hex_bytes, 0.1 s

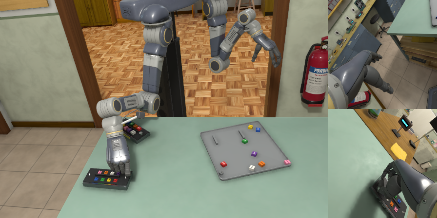R -218 723 706, 0 100 0, 19 0 -98, 3, tips 18 34 106, 18 59 108, 6 45 63, -10 42 56, -22 42 51. L 419 637 1274, 0 100 0, -73 0 69, 96, tips 15 12 123, 21 -106 124, 4 -106 125, -13 -107 122, -28 -104 102. Base. Camera 775, -7 55 83, 99 12 0

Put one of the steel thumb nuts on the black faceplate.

7E080383A800800800FFF800800800800800800800800800800800800800800800800800800800800800000800800800800800800800800800800800800800800800800800800
